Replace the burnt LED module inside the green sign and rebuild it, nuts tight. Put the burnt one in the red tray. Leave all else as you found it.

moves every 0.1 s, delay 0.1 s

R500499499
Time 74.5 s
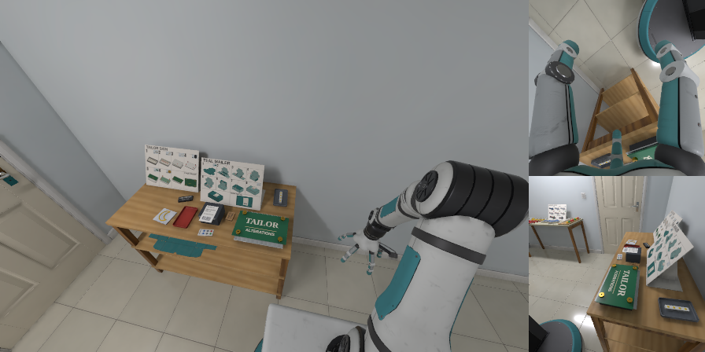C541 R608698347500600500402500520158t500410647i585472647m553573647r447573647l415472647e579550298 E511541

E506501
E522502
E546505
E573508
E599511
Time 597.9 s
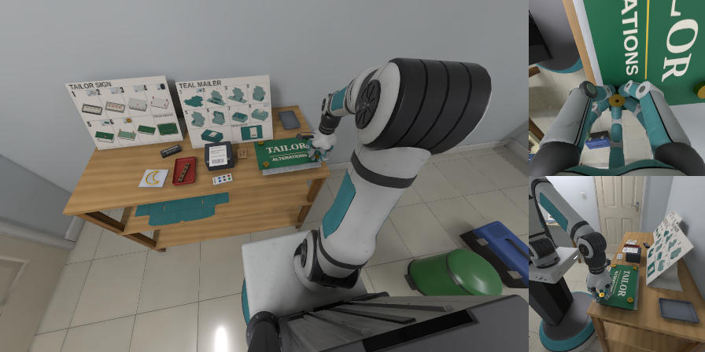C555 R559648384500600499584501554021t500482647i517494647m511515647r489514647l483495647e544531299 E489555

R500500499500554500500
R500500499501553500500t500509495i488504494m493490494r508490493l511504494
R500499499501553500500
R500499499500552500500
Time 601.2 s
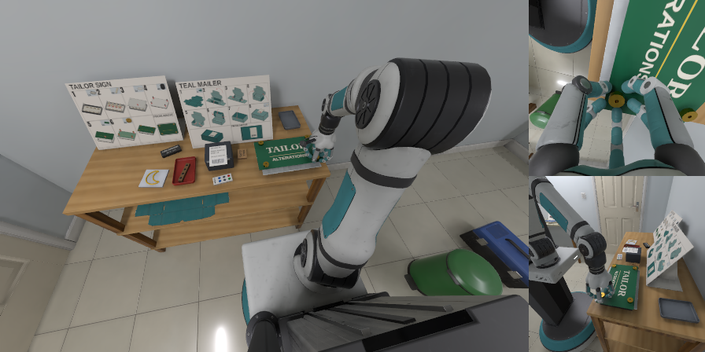C555 R559649383500600499541501591036t500474647i525492647m515521647r485521646l475492646e544531299 E489555

hold
hold
R500500499500501500500t500502500i498501500m499498500r501499500l501500500
R500500499501502500500t500506500i495502500m497495500r503496500l504501500
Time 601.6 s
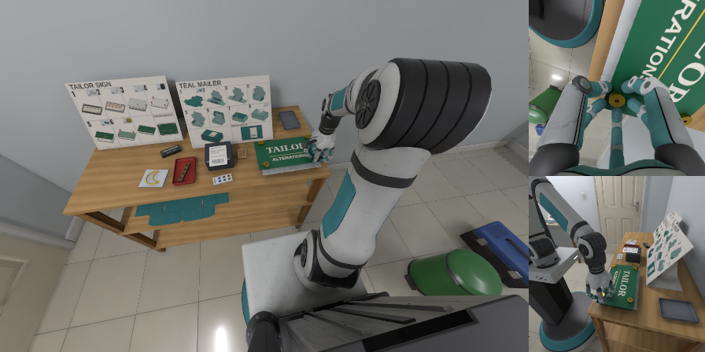C555 R559648383500600499540501592036t500474647i525492647m515521647r485521646l475492646e544531299 E489555

R500499499
R501499499500502500500t500506500i495502500m497495500r503496500l504502500
R501499499500502500500t500506500i495502500m497495500r503496500l505502500
R500499499500505500500t500506500i495502500m497495500r503496500l505502500
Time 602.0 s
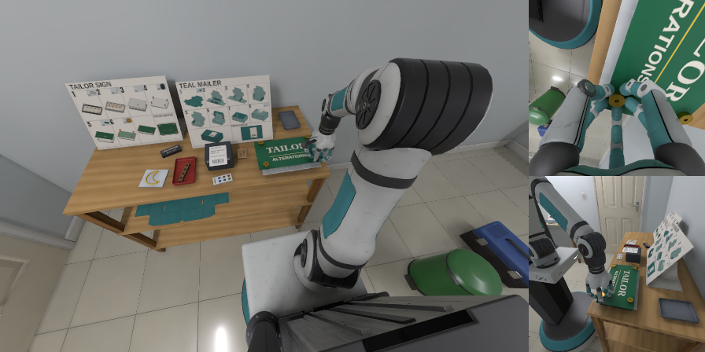C555 R559648384500600500542500591025t500481647i519494647m512516647r488517647l479493647e544531299 E489555

R500500499500522500500t500500499i494502500m500500499r503496500l505501500
R501500499500541500500t500502498i497501498m498497498r502498498l503501498
R501500499500550500500t500506497i492502496m494493496r505493496l507502496
R501500499500552500500t500510496i488504493m491489494r507489493l511503494
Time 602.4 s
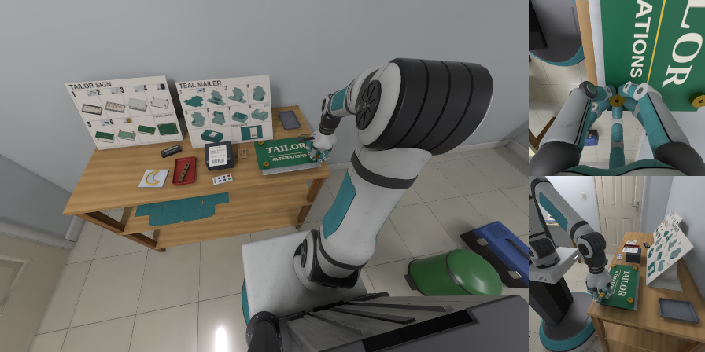C555 R559648383500600500581500558018t500484646i515495647m510513646r491514646l484495646e544531299 E489555

R500499499500552500500t500510496i487505493m491489494
R500499499500551500500m491489493l511503495
R501500499500551500500
R501500499500552500500m491488492l511504494
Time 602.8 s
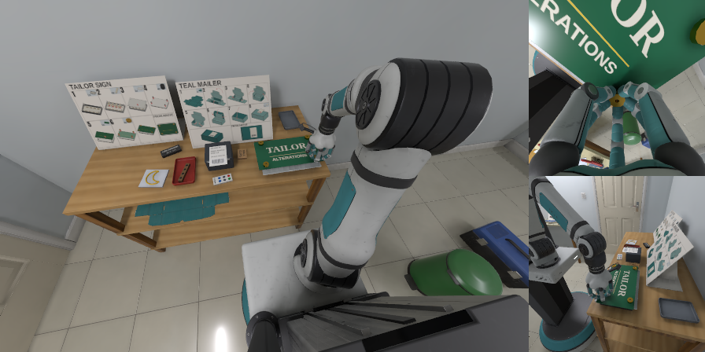C555 R559648384500600500600500494018t500484647i516495647m510514647r491515647l484494646e544531299 E489555

R500500498500552500500
R500500498500551500500
R500500498500551500500
R500500498500552500500
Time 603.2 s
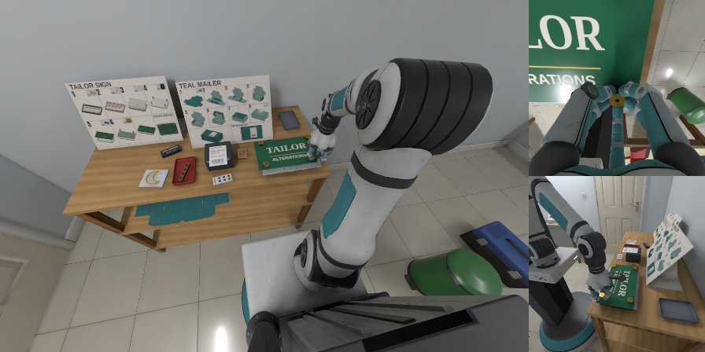C555 R559648384500600500567500426020t500483648i517495648m511514648r491516647l483494647e544531299 E489555

R500500498500552500500t500512494i486504492r506487493
R500500498500548500500
R500500498500530500500
hold
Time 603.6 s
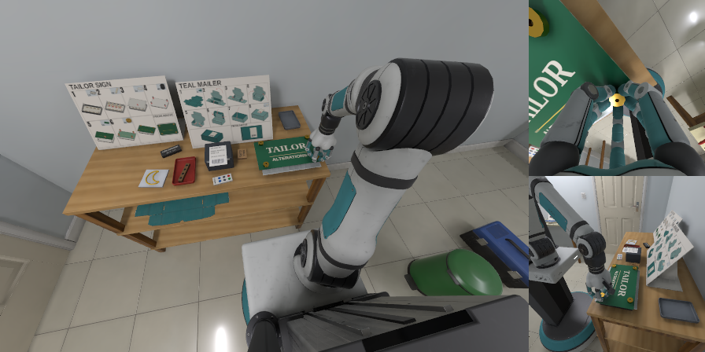C555 R559648384500600500502500400021t500482648i517493648m512513647r491516647l483495647e544531299 E489555

hold
Rt500513493i487507492m487489491r505486493l511502494
Rt500510495i490505495m490492494r504490495l509501496
Rt500503498i496502498m497497498r501496498l503500498
Rt500499500i501500500m501500500r500501500l499500500
hold
R500499499t500498500i502499500m501502500r499502500l498500500
R500494499t500497500i502499500m501503500r498502500l498499500
R500487499t500496500i504499500m502504500r497503500l496498500
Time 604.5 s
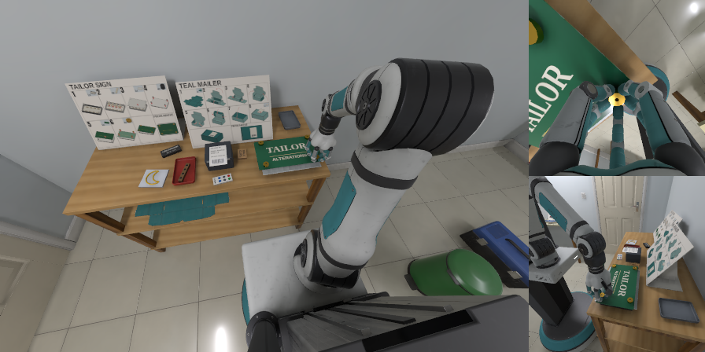C555 R559648383500600500498500400022t500481648i518493648m513513647r491517647l482495646e544531299 E489555

R501477499t500494499i506499499m503506500r495505500l493497500
R501469497t500493499i508499499m503508499r494506500l491496500
R502467491t500491499i509498499m504509499r493508500l490496500
R503469484t500490500i510497500m505509500r492509500l489496501
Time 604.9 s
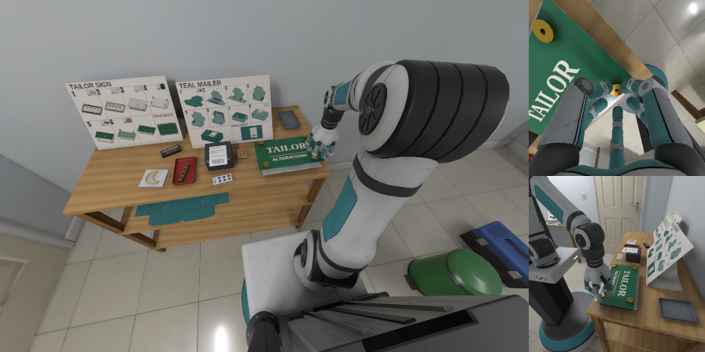C555 R559639383500600500499500400035t500474647i523492647m516519647r486521647l476493646e543529294 E489555

R504471477t500490500i511497500m506509500r492509500l489496500
R505473475t500489500i511497500m507510500r493509500l489496500
R504480480i509498500
R503488487l496499500
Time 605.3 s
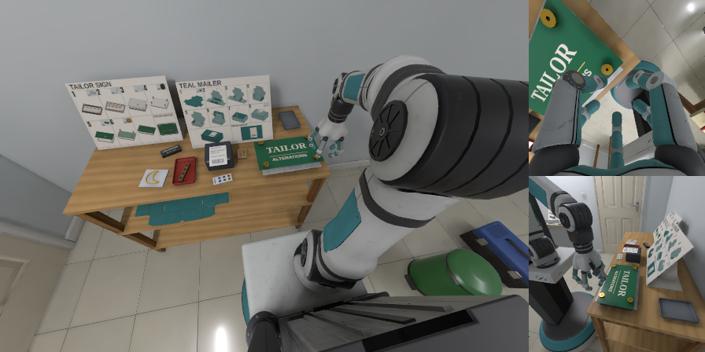C555 R560627375500600501499501400061t500462647i536488646m522530646r477532647l463488646e541527281 E489555

R502494494r499501500
hold
hold
hold
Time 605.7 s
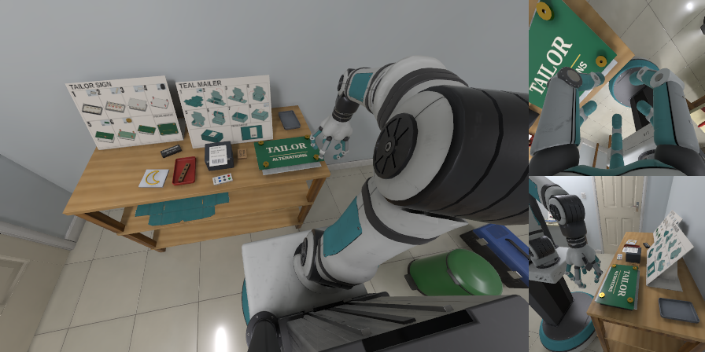C555 R561623371500600500499500400070t500457647i541487647m525534646r475535647l459487647e540527277 E489555

hold
hold
hold
hold
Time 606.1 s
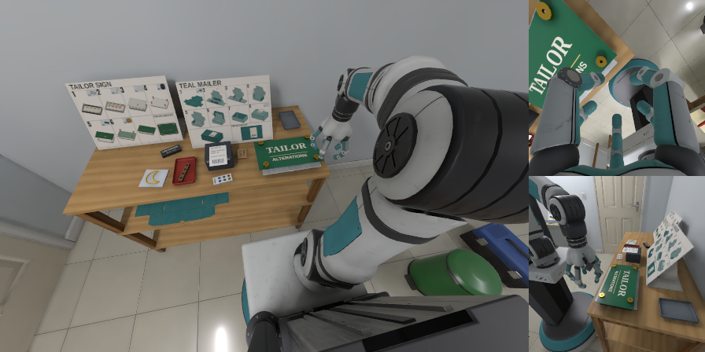C555 R561624371500600500499500400070t500457647i541487647m525535646r475535647l459487647e540527278 E489555

hold
hold
hold
hold
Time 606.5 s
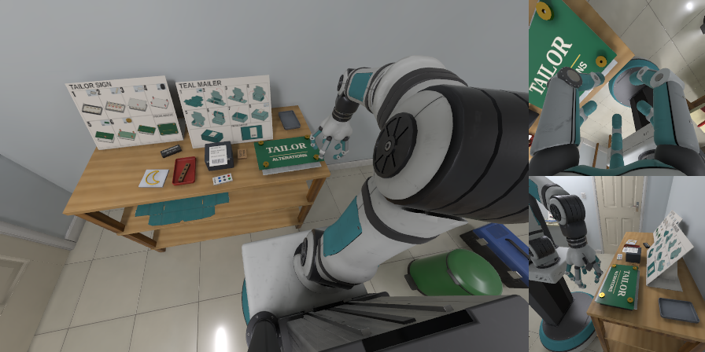C555 R561624371500600500499500400070t500457647i541487647m525535646r475535647l459487647e540527278 E489555

done
